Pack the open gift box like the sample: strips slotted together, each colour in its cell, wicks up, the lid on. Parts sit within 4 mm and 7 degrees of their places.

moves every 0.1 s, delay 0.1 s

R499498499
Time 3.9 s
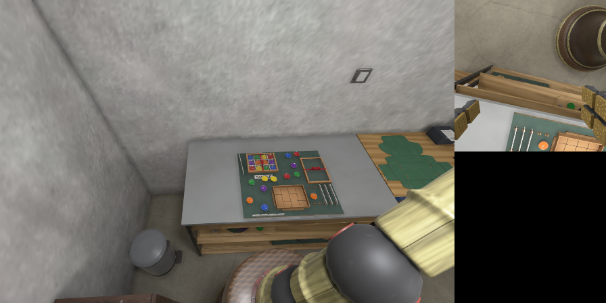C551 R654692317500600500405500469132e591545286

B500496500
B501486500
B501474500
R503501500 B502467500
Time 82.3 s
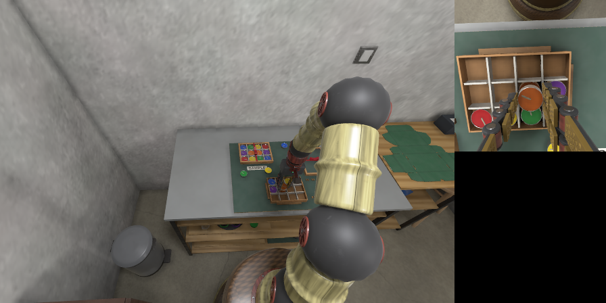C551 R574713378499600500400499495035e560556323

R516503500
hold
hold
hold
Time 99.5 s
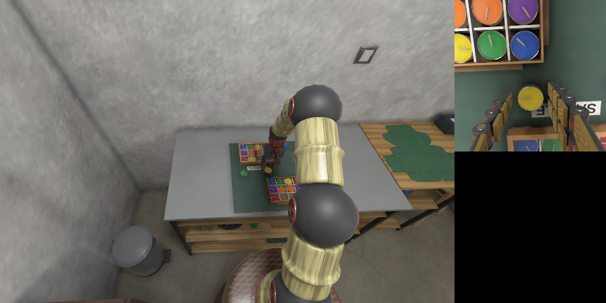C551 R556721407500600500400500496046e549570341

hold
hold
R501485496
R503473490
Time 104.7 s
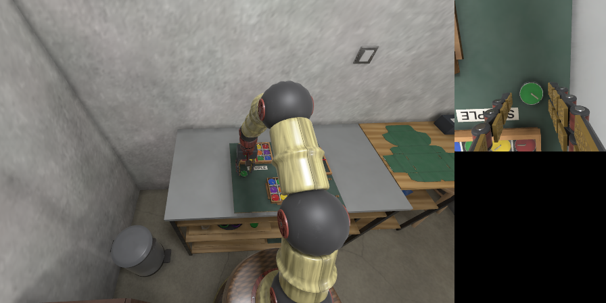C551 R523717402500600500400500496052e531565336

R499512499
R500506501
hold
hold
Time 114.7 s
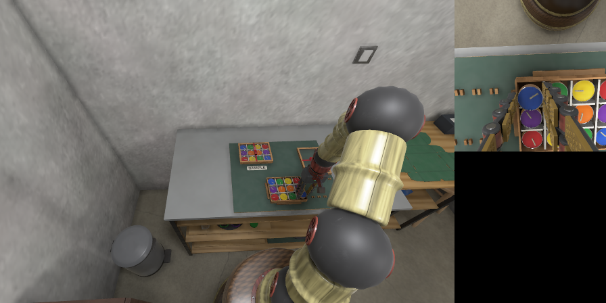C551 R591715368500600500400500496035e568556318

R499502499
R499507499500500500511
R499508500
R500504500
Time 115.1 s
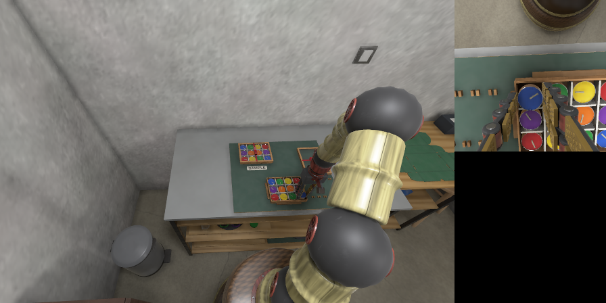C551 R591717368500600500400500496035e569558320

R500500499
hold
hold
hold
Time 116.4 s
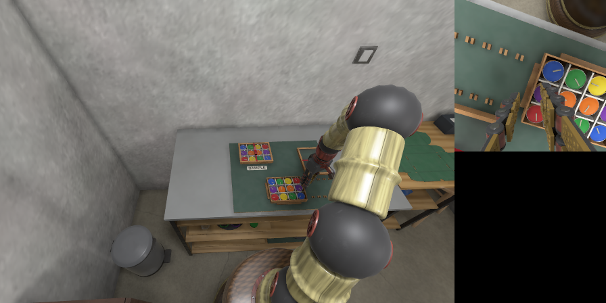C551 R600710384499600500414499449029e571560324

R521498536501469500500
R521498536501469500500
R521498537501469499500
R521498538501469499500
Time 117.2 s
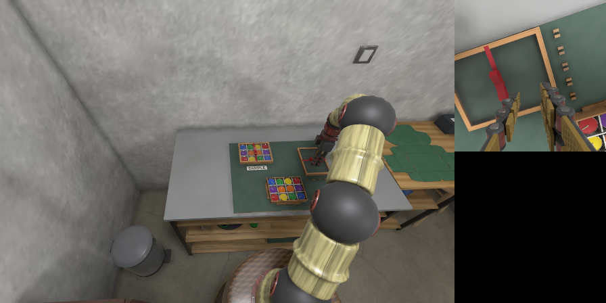C551 R618710416499600499488499401029e580578340

R514505524501483499500
R507503513501491500500
hold
hold
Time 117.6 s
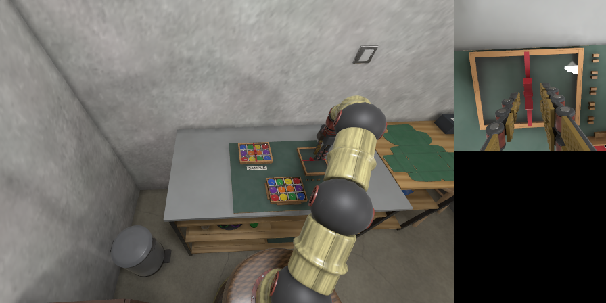C551 R622712422499600499505499400029e582585344

hold
R498500500
R497503501
R497511501
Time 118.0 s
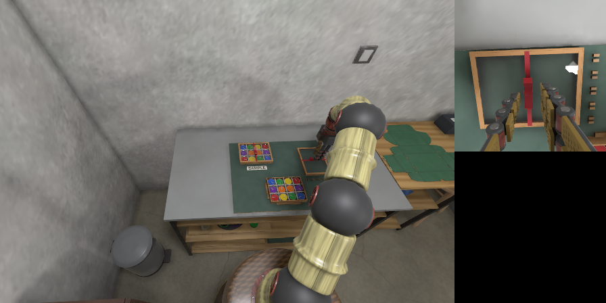C551 R621712423499600499505499400029e582585344

R499517500501500499480
R499515499
R500507498
R500501498
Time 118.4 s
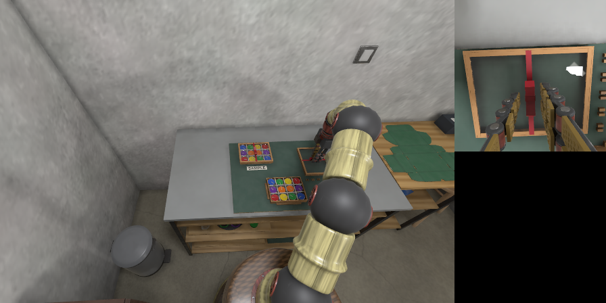C551 R621718423500600500505500400029e583589345

hold
R499498499
hold
hold
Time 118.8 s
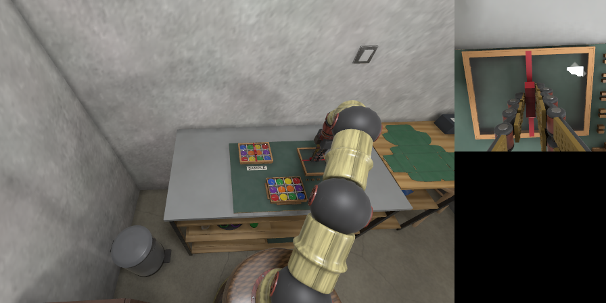C551 R621719423500600500505500400015e583589346

hold
R499483499500503500500
R498468497500507501500
R490461490501517501500
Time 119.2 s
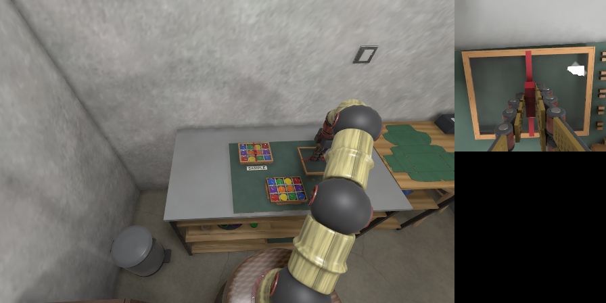C551 R621713423500600500500500400014e582585344

R479468478501526501500
R469480469501531501500
R464491464500532501500
R461499462500533501500
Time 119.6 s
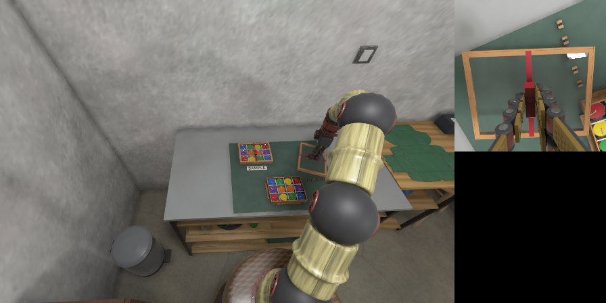C551 R610704412499600503459502409014e575570335

R461499463500532501500
R462498462501532501500
R462498461501532501500
R462498461501533501500
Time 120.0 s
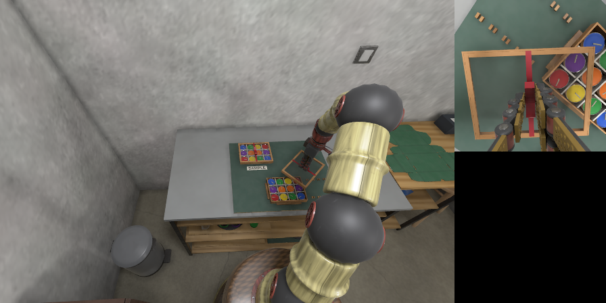C551 R594705397500600505422503437014e567559326

R462498462501532501500
R462499463501532500500
R464502464500531500500
R472510471500525500500
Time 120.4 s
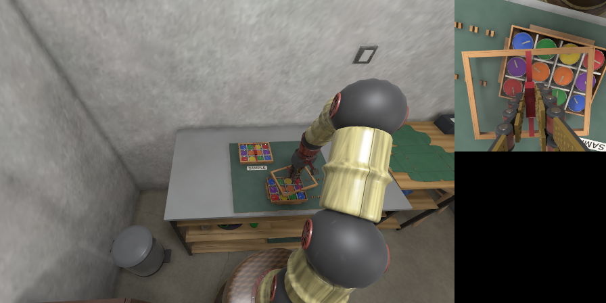C551 R578705382503600506402504479014e558552318

R482516480500518501500
R491512490500510501500
R497503497
hold
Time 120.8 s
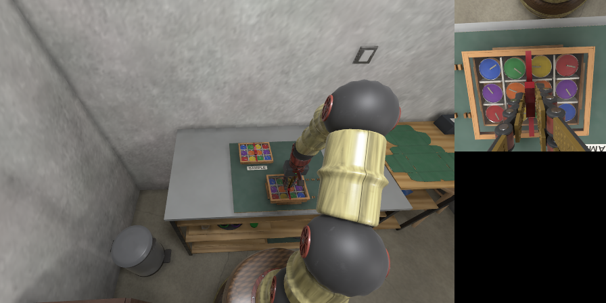C551 R573710377503600506400504496014e556553318

hold
R499502499
R499506500500499499500
R501506501
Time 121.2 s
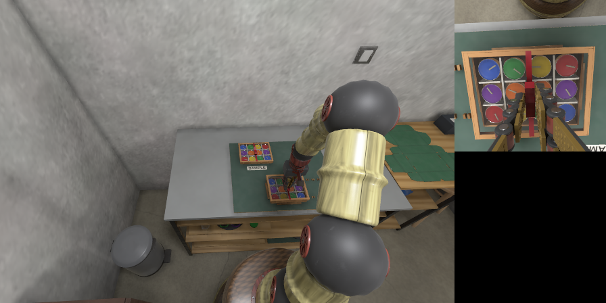C551 R573712377504600506400504496014e556554319

R503502503
R502500502499500501500
R501501501497500502500
R500502500496500502500
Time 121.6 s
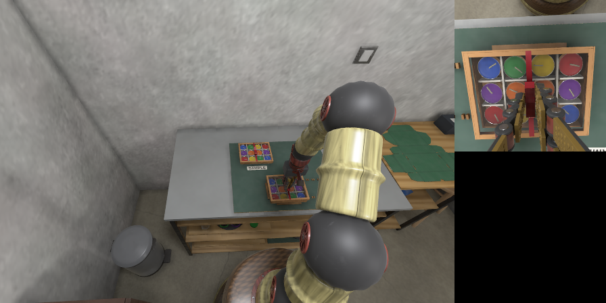C551 R574713378503600504400503495014e557556321

R500504500496500503500
R499505499
R499506498
R499504498
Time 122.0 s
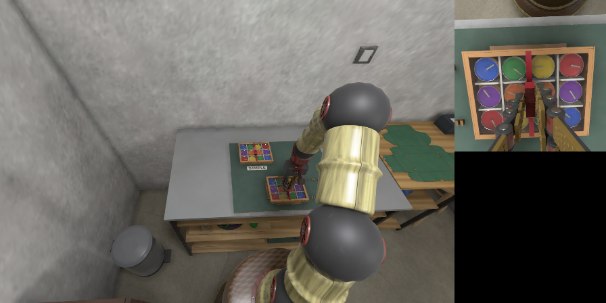C551 R574716378500600500400500495014e559558324

R499502499
hold
R500500499
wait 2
R500499499500500500518
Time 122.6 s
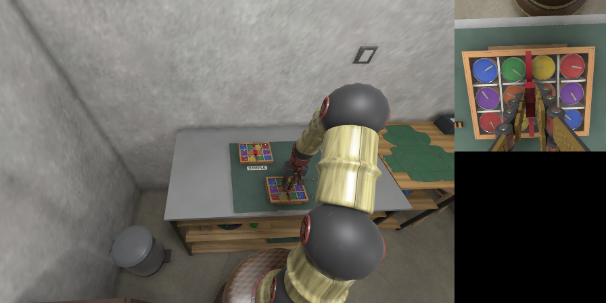C551 R574717378500600500400500495014e559559325

Re500497508
R499498499
hold
hold
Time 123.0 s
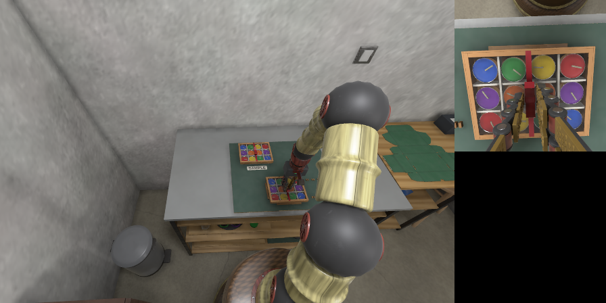C551 R574717378500600500400500495024e559558325

R500496498500500499540
R500484499500500499538
R499470499500500500500
R499456496
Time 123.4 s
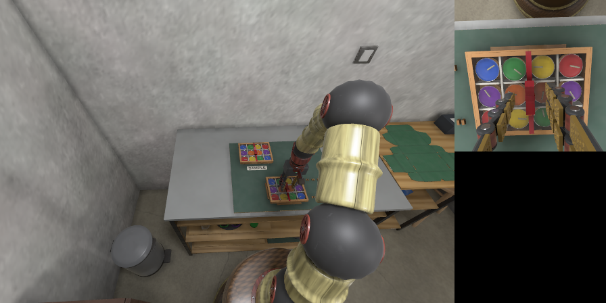C551 R574711378500600500400500495053e558555321

R498449490
R496446484
R494450480
R494459480
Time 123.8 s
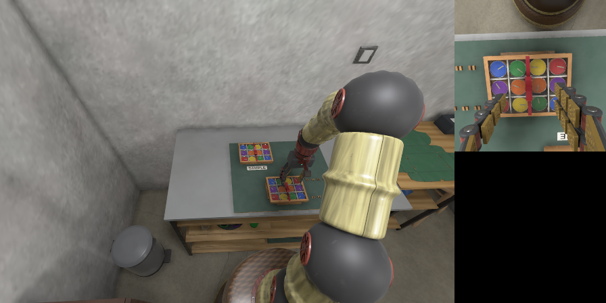C551 R573690373500600501400500495070e554542306

R495470484
R497484491
R499494497
hold
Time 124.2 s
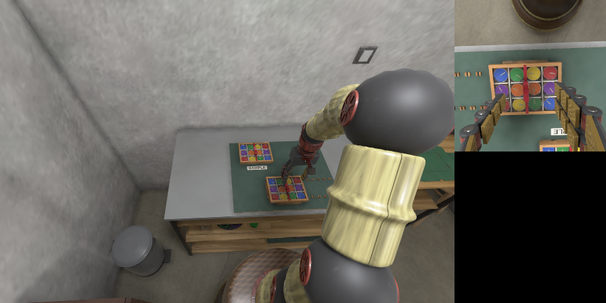C551 R572682369500600500400500495070e552538299

hold
R499498498
hold
hold
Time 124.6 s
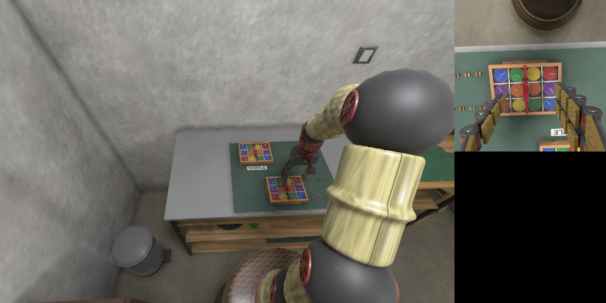C551 R571682369500600500400500495070e552538299

hold
hold
hold
hold
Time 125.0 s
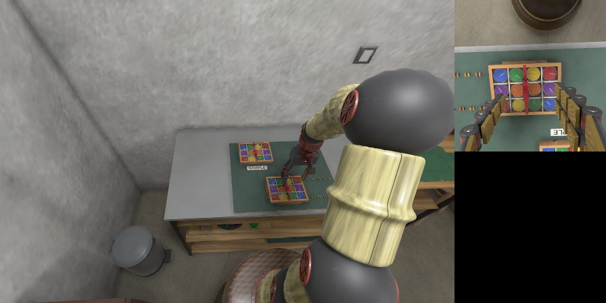C551 R571682369500600500400500495070e552538299

hold
hold
hold
hold
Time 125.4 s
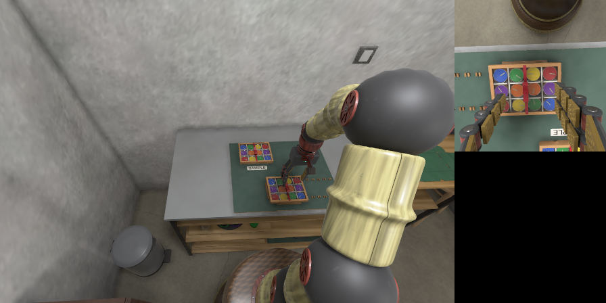C551 R571682369500600500400500495070e552538299

done
